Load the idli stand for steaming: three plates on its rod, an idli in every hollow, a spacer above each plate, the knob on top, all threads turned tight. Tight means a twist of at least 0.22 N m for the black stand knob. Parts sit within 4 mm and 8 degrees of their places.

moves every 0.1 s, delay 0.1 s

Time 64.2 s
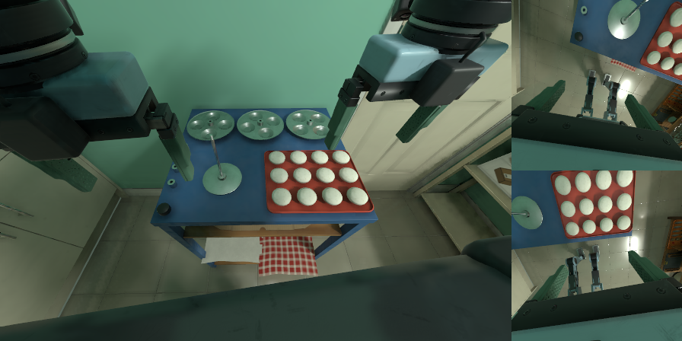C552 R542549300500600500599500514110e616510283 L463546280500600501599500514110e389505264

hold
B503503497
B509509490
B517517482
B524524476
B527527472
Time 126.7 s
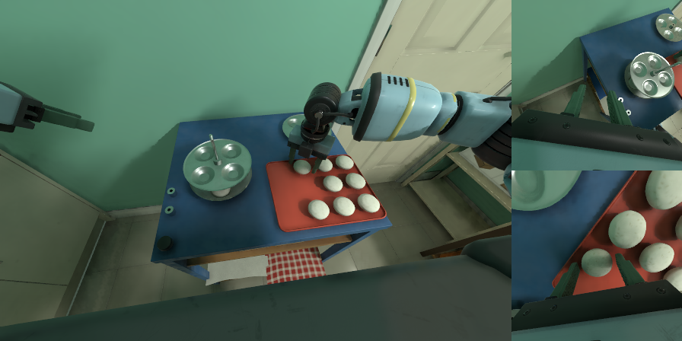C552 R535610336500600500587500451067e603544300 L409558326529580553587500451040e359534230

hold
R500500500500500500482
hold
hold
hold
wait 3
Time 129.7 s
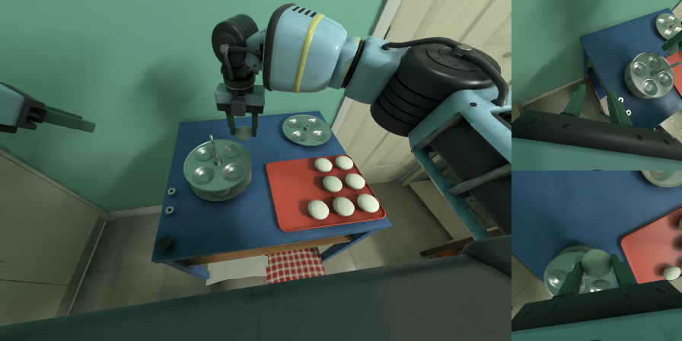C552 R484582346500600500600500494051e551532308 L409559326529580553587500451040e359534230

R450492486501487500500
R454498480501488501500
R460504478500489501500
R475511485500493500500
R489514493
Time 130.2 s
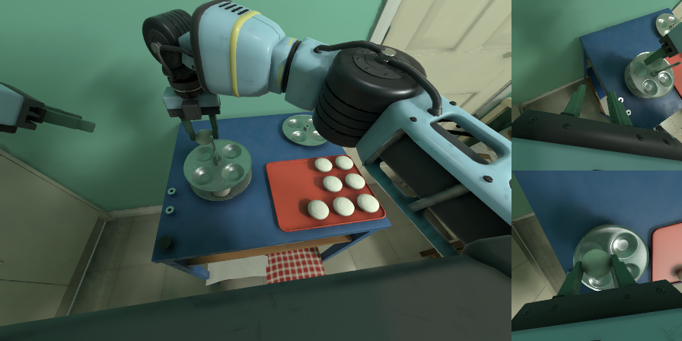C552 R461582336500600500599500514051e531532302 L409559326529580553587500451040e359534230

R498510498
hold
hold
R500500500
hold
hold
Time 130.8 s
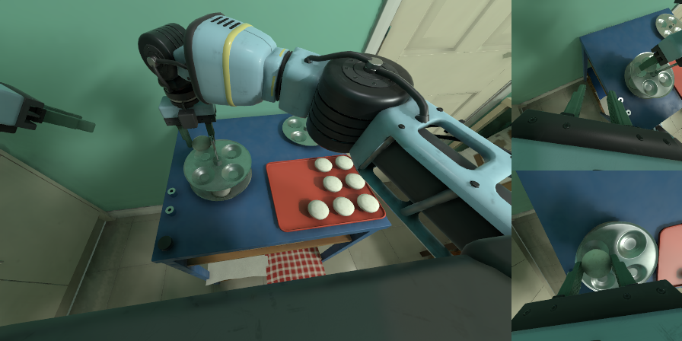C552 R461585335500600500599500514051e531534302 L409558326529580553587500451040e359534230

R499511501
R497522501
R498524500
R499518500500500500515
R500510500
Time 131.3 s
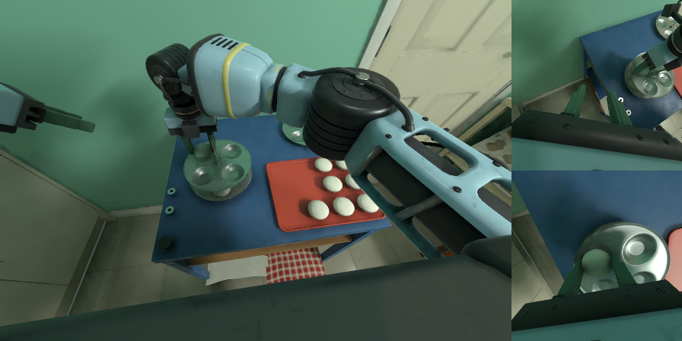C552 R460594336500600500599500514052e530539302 L409559326529580553587500451040e359534230

R500503500
hold
hold
hold
R500486500
R502474498
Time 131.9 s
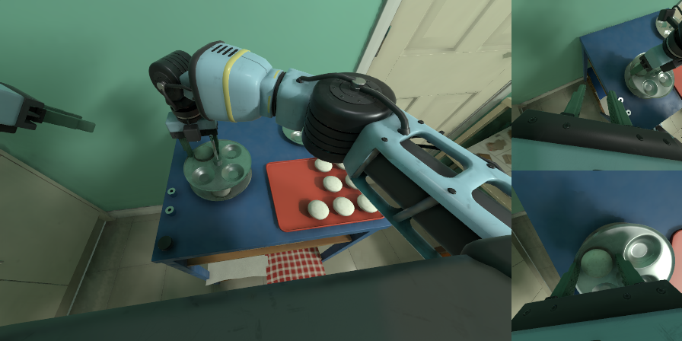C552 R460594336500600500599500514066e530538302 L409559326529580553587500451040e359534230

R512477488500503500500
R523487477500507500500
R530495471500509500500
R534502466500510500500e546495511
R538506465499510500500e547496508
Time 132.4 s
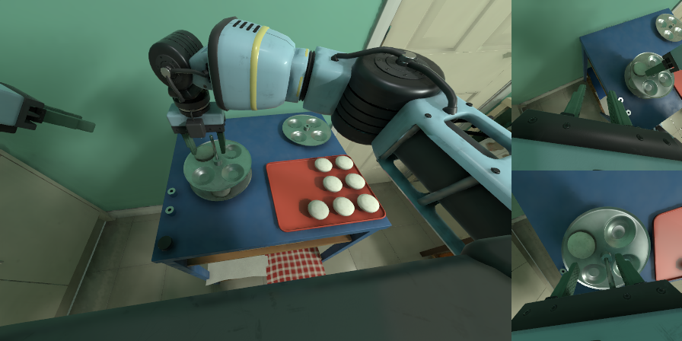C552 R470586325500600501600500504066e549532307 L409558326530580553587500451040e359535230

R542506466499511500500
R545505471499512500500
R548508475499511500500
R550506480499511500500
R551505485499511499500
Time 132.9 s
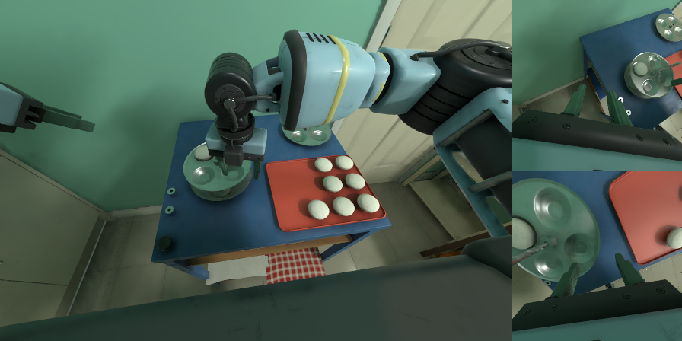C552 R495589310499600501599501483066e576532308 L409558326530580553587500451040e359534230

R552505487499511499500e549500489
R553505488499511500500e550500484
R553504488499511500500e552501480
R553504488500511500500
R551508489499510499500
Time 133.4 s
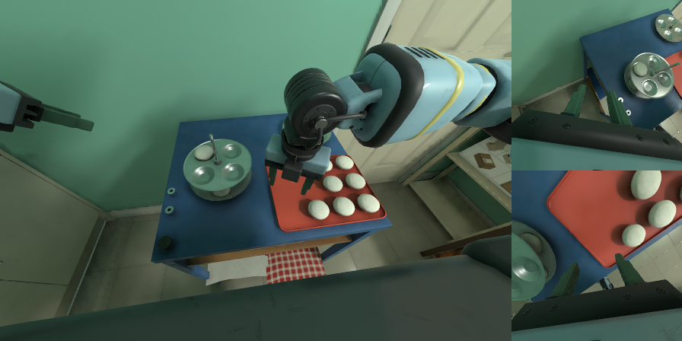C552 R524591303499600500593501463066e605533298 L409558326530580553587500451040e359534230

R546511490499510499500
R532515493500507499500
R515517497500503499500
R505513499
R501505500
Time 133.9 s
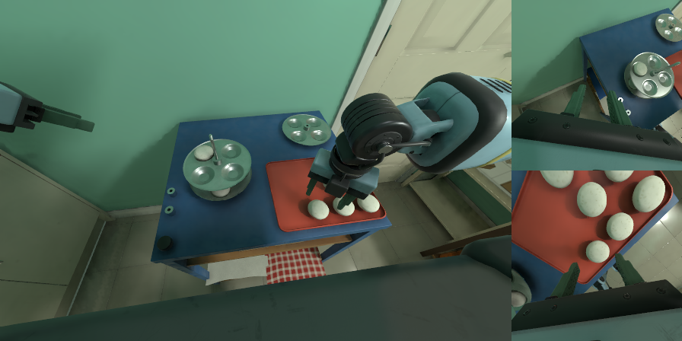C552 R541598300500600500588500452066e618538290 L409558326529580553587500451040e359534230

hold
R500500500
hold
hold
R500509500
R500517499
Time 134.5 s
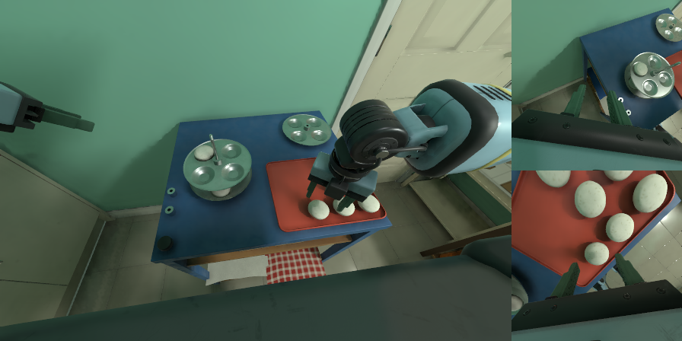C552 R541600300500600500588500452066e618539290 L409558326529580553587500451040e359534230

R500522499
R500523499e500507501
R500519500
R500512500
R500506500
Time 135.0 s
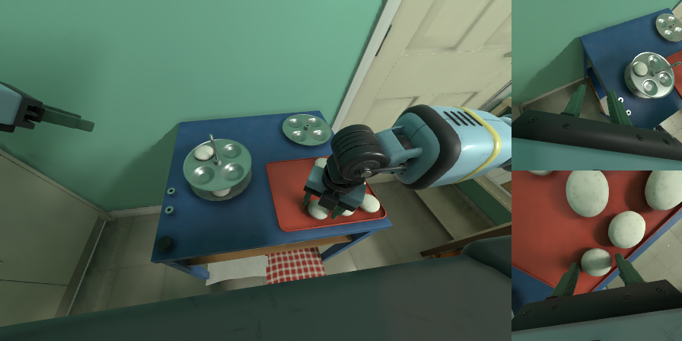C552 R541610299500600500588500452066e617543291 L409558326529580553587500451040e359534230

hold
hold
R500500499500500500483
hold
R500500500
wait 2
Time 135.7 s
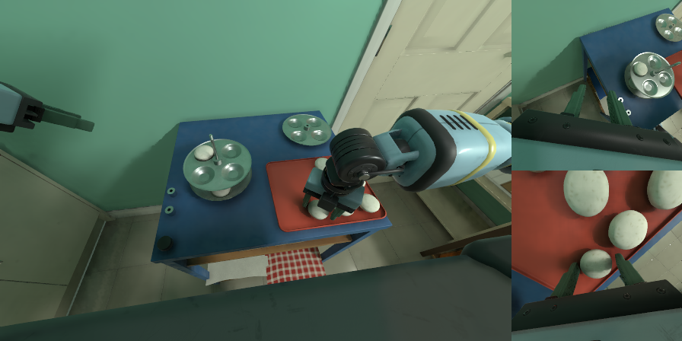C552 R541611299500600500588500452066e617543291 L409558326529580553587500451040e359534230

hold
hold
hold
R500500500500500500494
hold
hold
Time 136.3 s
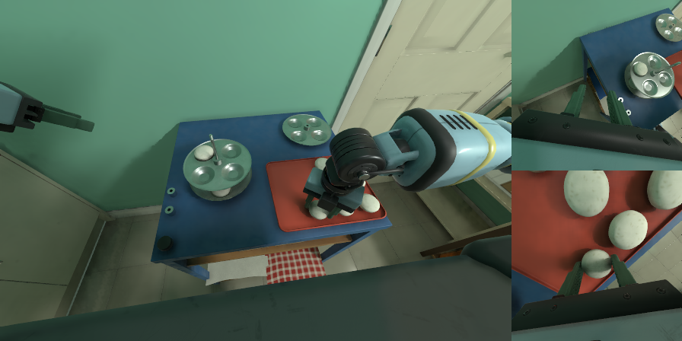C552 R541610299500600500588500452051e617543291 L409558326529580553587500451040e359534230

hold
R499486500
R496472501500499500500
R482468504500496500500
R465472508500492500500
R454478511500489500500e457486527
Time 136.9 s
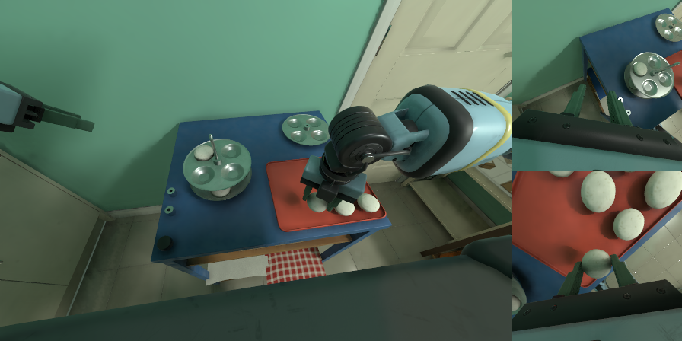C552 R533598301500600500591500458051e610538296 L409558326529580553587500451040e359534230

R450483512500488500500e451489526
R449487511500488501500e450492522
R448487511500487501500e450492518
R448486512500487501500e450491514
R449487512500488500500e451492510
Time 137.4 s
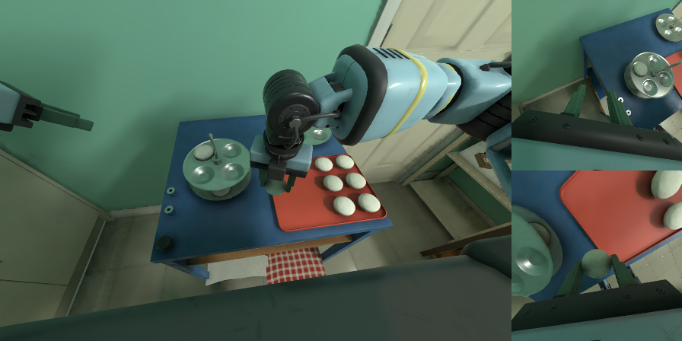C552 R505590307500600500598500480051e583532307 L409558326529580553587500451040e359534230

R449488511500488500500
R449487512501487501500
R449488512501487501500
R449487512501488500500
R451489511500488500500
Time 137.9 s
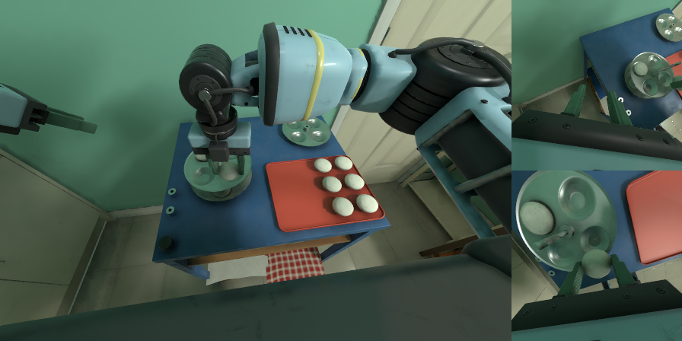C552 R476584313500600500600500504051e554531308 L409559326529580553587500451040e359535230

R456493510500489501500
R472503507501493501500
R488511504
R497510502
R500504501500500500500
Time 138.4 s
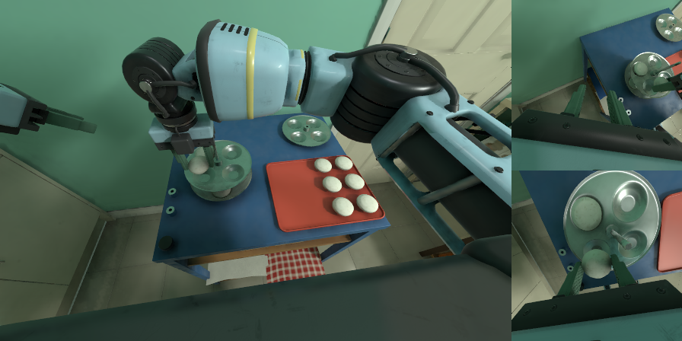C552 R463586316500600500599500515051e540533305 L409559326529580553587500451040e359535230

hold
hold
hold
R501511501
R501522501
R501524500
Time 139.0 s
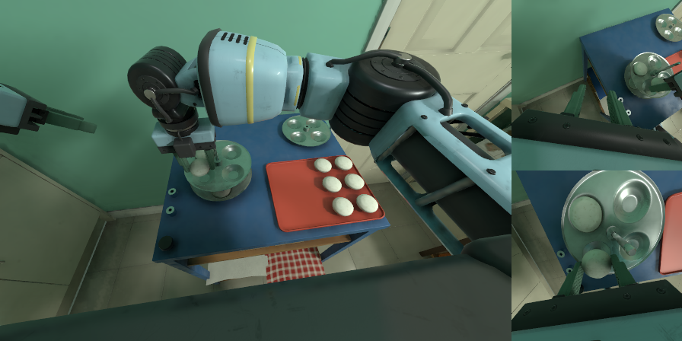C552 R463591316500600500599500515051e540536306 L409559326529580553587500451040e359535230

R500518500500500500515
R500510500
hold
hold
hold
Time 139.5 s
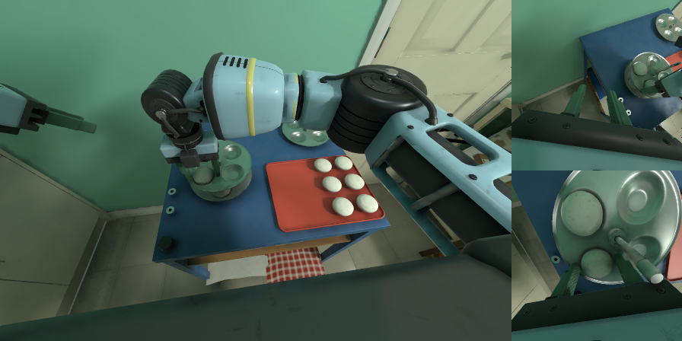C552 R463596316500600500599500515066e540538306 L409559326529580553587500451040e359535230

hold
R500486500
R504473501500501500500
R520476505500504500500
R538487509500508500500
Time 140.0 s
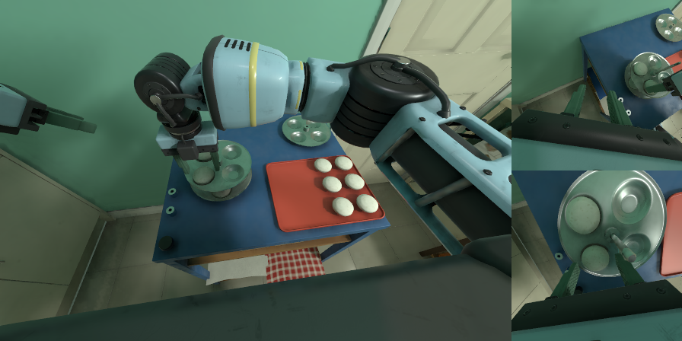C552 R467588317500600500599500513066e544534307 L409559326530580553587500451040e359535230

R549496512500510500500
R552502513500510500500
R552505512500511500500
R552505512499511500500
R553505512499511499500e548499495
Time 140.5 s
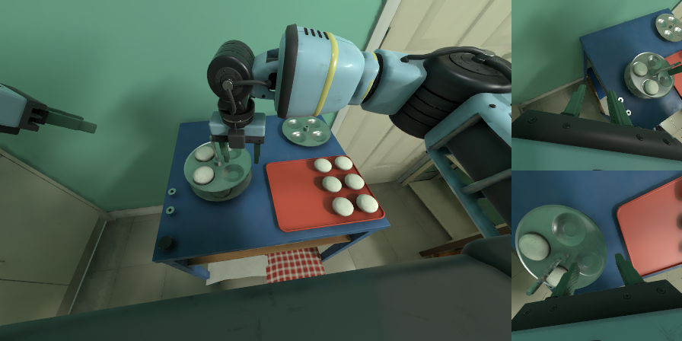C552 R495588324499600500600501492066e572535309 L409559326530580553587500451040e359535230

R553506513500511499500
R552505512500510500500
R552505512499510500500
R553505513500511499500
R552505513500511499500
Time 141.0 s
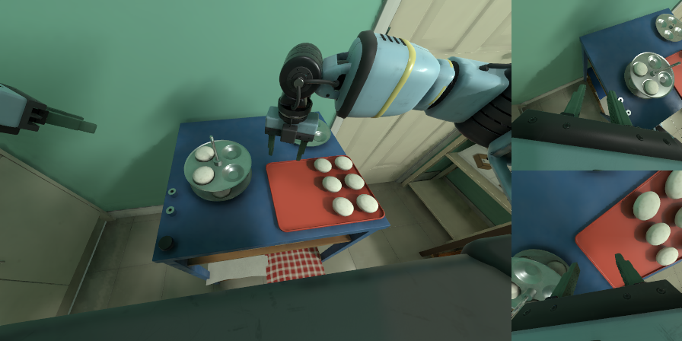C552 R524591332500600500596500472066e596536303 L409559326530580553587500451040e359535230

R552505512500511500500
R552505512500511500500e534502481
R549509511500510500500e530502481
R543512510500509500500
R526516506500505499500
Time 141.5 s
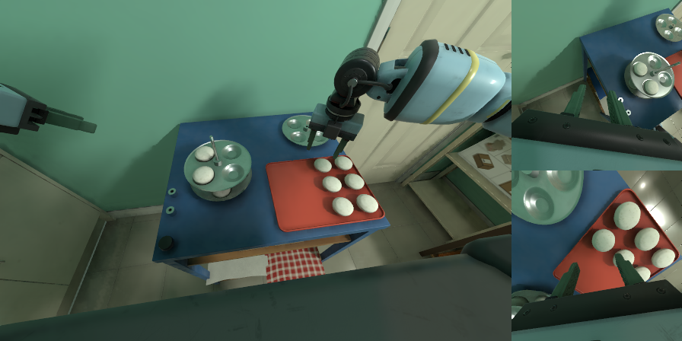C552 R551595339499600500589501454066e614539293 L409559326530580553587500451040e359535230

R511517503500502499500
R502510501
hold
hold
hold
hold
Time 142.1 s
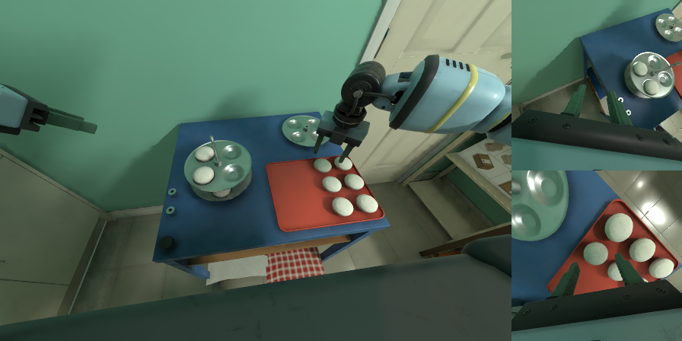C552 R553600339500600500588500452066e615541292 L409560326529580553587500451040e359535230

R499508500 Le500505501
R498517500
R499523500
R499522501
R500519500
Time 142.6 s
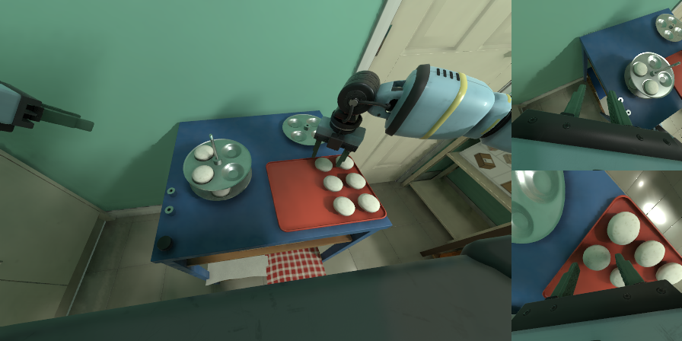C552 R553607339500600500588500452066e615544292 L409558326529580553587500451040e359534230

R500513500
R500506500
hold
hold
R500500500500500500483
hold
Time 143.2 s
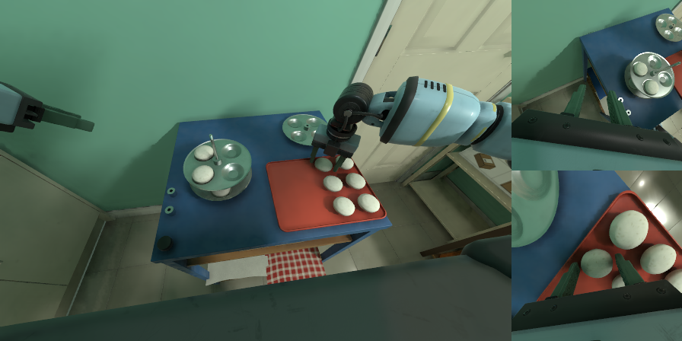C552 R553610339500600500588500452066e615545293 L409558326529580553587500451040e359534230

hold
hold
R500500500500500500494
hold
hold
R500488500
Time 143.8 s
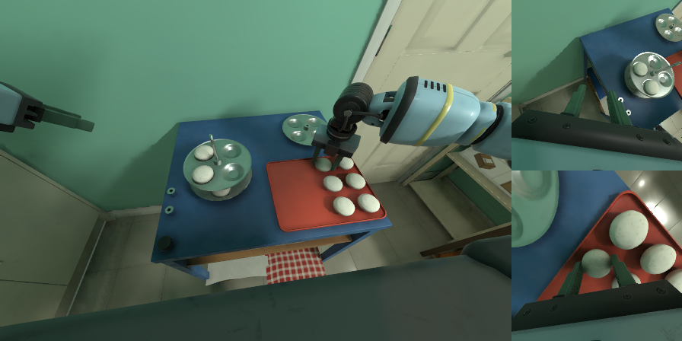C552 R553610339500600500588500452051e615545293 L409558326529580553587500451040e359534230

R497475500500499500500
R484468500500496500500
R469470500500492500500
R458477500500489500500e472487518
R453483501500488500500e464489521
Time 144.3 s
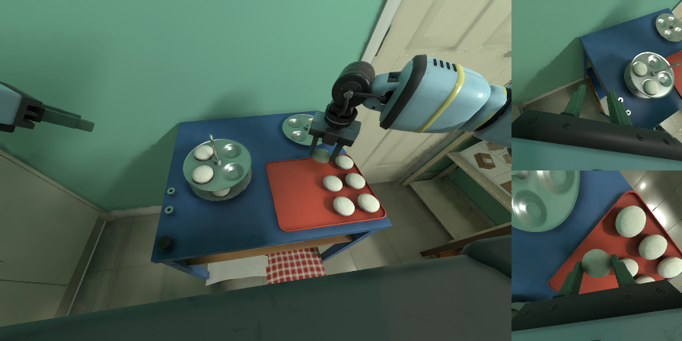C552 R544597339500600501592500460051e607539298 L409558326529580553587500451040e359534230

R451486501500488500500e461492520
R451487500500487500500e461492517
R450485500500487501500e460494515
R451487500500488501500e458493513
R451487501500488500500e454492511
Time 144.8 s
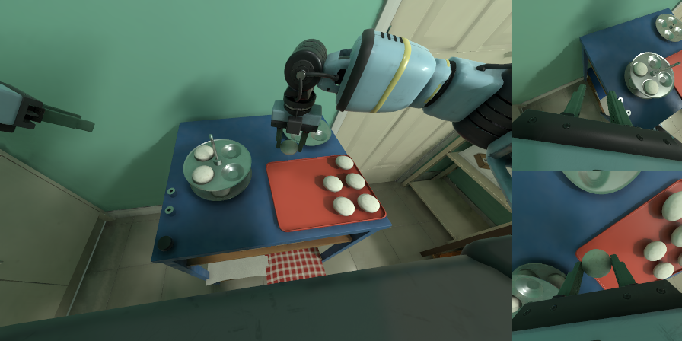C552 R517589338500600500599500483051e585535307 L409558326529580553587500451040e359534230

R450486501500487500500
R451487500500487500500
R452487500501487500500
R454490500501488501500
R459494500500489501500
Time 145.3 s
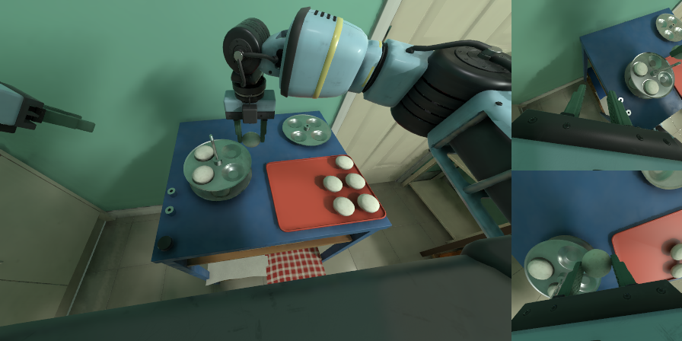C552 R490582338500600500600500508051e559532309 L409558326529580553587500451040e359534230

R474503500500493500500
R489511500
R498509501
hold
R500500500
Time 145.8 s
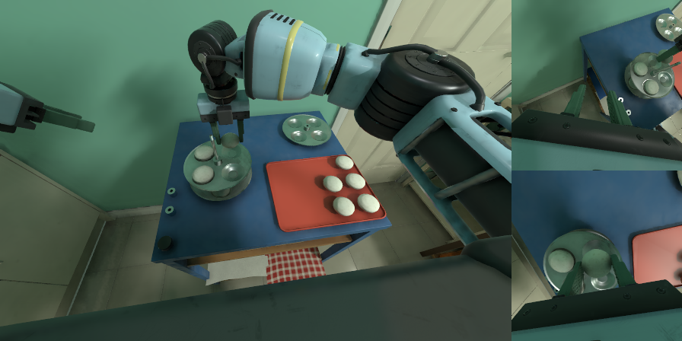C552 R480585338500600500599500516051e551534308 L409558326529580553587500451040e359534230

hold
hold
hold
R499512500
R498522500
R499523501
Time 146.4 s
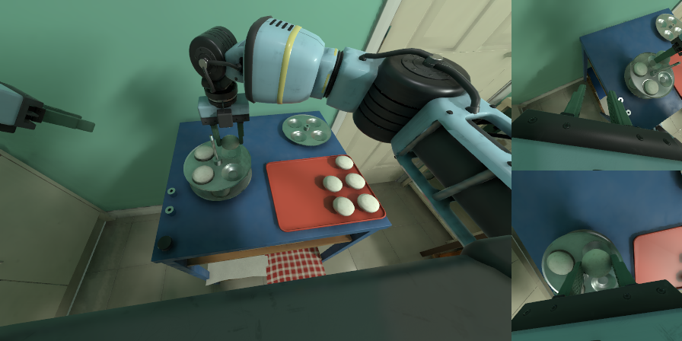C552 R480589338500600500599500516051e551536308 L409558326529580553587500451040e359534230

R500518501500500500515
R500510500
R500503500
hold
hold
R500500500
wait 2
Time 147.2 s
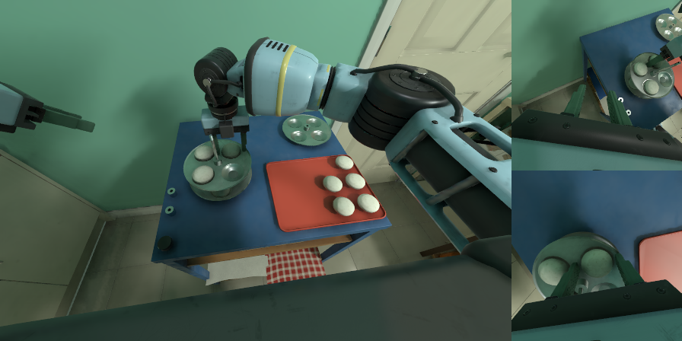C552 R479594339500600500599500516066e551539308 L409558326529580553587500451040e359534230

R500486500
R503474500
R520476500
R539486500
R550495502
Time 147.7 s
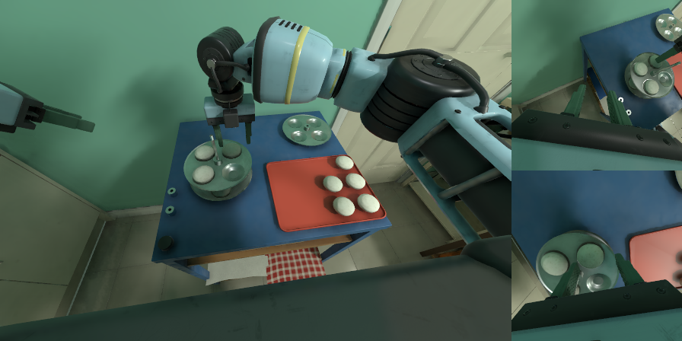C552 R488585339500600500599500516066e560535309 L409558326530580553587500451040e359534230

R553502502
R554506501
R554506501e549500492
R554505501
R553504501
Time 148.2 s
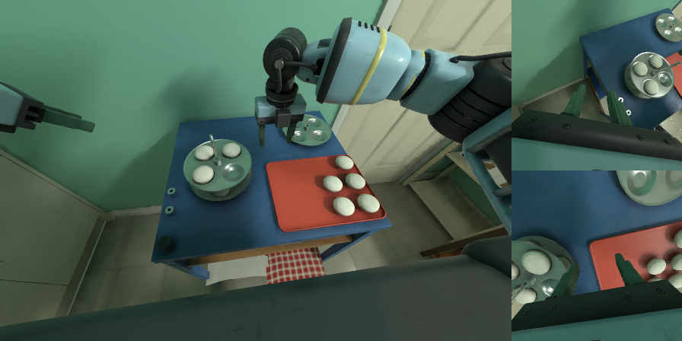C552 R518587340500600500599500516066e588535306 L409558326530580553587500451040e359534230

R553505500
R554505501
R553505501
R553505501
R553505501
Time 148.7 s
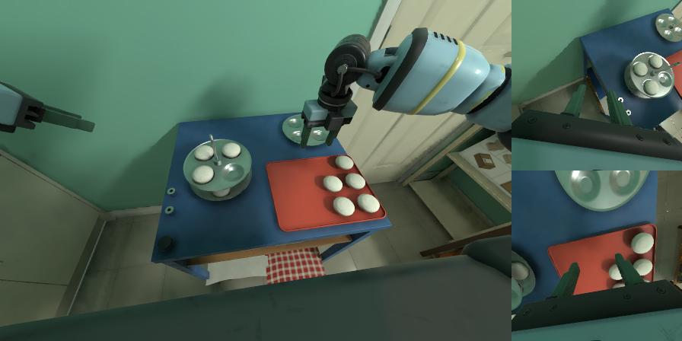C552 R547590341500600500599500516066e610538296 L409558326530580553587500451040e359534230

R553506501500501500500e533501475
R550510501
R543513500
R527516500
R510516500
